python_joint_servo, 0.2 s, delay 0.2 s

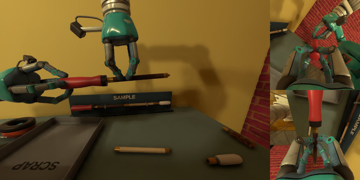R joints 108 30 -79 93 -74 91 -51, 409 -21 1072, 5 -9 -99, 70 -70 10, 13, tips 0 -11 122, 15 0 123, 0 15 123, -13 0 123. L joints 44 66 -55 108 -2 43 -110, 412 123 1057, -1 -100 8, -5 8 100, 21, tips 0 14 121, 15 0 121, 0 -20 122, -18 0 122. Torso joints 449. Base. Camera 169 -14 1092, 96 -14 -24, -15 -99 0
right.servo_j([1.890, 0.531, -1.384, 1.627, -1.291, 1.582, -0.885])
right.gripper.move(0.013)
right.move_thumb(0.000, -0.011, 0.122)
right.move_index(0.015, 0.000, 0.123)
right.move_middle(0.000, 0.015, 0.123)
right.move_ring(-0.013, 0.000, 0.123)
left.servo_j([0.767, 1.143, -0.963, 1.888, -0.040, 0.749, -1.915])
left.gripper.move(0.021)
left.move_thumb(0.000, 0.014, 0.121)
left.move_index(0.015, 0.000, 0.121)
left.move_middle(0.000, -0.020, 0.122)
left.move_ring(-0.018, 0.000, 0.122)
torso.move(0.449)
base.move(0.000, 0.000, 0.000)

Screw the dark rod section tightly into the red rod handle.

right.servo_j([1.874, 0.515, -1.376, 1.567, -1.244, 1.614, -0.938])
right.gripper.move(0.000)
right.move_thumb(0.000, 0.019, 0.095)
right.move_index(-0.028, 0.000, 0.078)
right.move_middle(0.000, -0.028, 0.078)
right.move_ring(0.027, 0.000, 0.079)
left.servo_j([0.616, 1.052, -0.739, 1.896, -0.290, 0.764, -2.626])
left.gripper.move(0.006)
left.move_thumb(-0.002, -0.003, 0.110)
left.move_index(-0.017, -0.010, 0.095)
left.move_middle(-0.007, 0.025, 0.079)
left.move_ring(0.024, -0.005, 0.077)
